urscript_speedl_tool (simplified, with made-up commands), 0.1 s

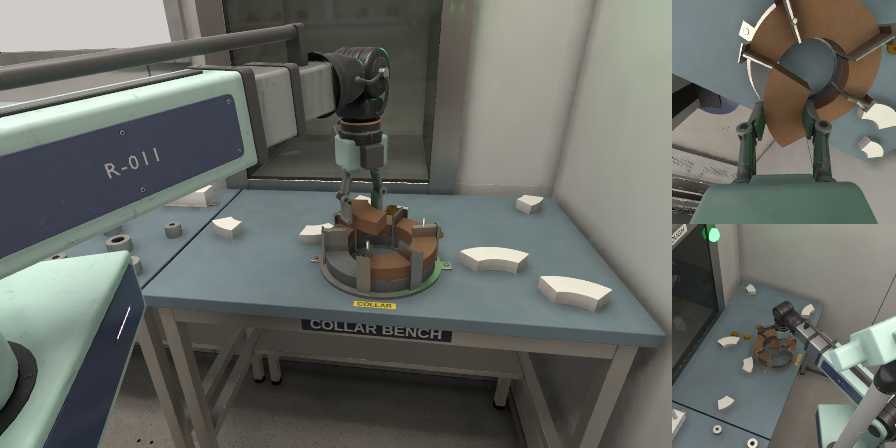R 35 287 620, 1 100 0, 91 0 42, 45. Base. Camera 1174, -2 45 89, 100 4 0

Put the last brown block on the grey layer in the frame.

speedl(in_tool([0.008, -0.044, 0.021, -0.04, 0.00, -0.16]), a=5)
rq_move(168)
set_base([0.000, 0.000, 0.00])
